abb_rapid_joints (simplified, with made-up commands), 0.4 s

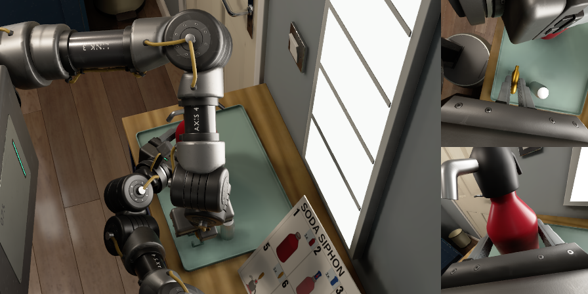R joints 59 -12 -115 94 46 -57 -131, 431 276 884, 66 72 -21, 73 -68 -1, 83. L joints 104 -5 -125 105 -69 15 -61, 420 104 830, -9 32 -94, 97 26 0, 15. Torso joints 679. Camera 406 -647 2100, 5 60 -80, 100 -8 0
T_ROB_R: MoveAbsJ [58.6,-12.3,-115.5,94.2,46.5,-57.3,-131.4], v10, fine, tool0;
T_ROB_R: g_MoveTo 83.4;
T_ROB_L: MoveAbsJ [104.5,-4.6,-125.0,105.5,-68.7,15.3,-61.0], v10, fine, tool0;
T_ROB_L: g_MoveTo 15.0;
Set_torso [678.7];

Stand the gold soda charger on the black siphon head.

T_ROB_R: MoveAbsJ [58.6,-12.3,-115.7,94.2,46.8,-57.3,-131.7], v10, fine, tool0;
T_ROB_R: g_MoveTo 75.5;
T_ROB_L: MoveAbsJ [113.8,20.2,-114.2,122.4,-57.0,8.4,-65.1], v300, fine, tool0;
T_ROB_L: g_MoveTo 13.1;
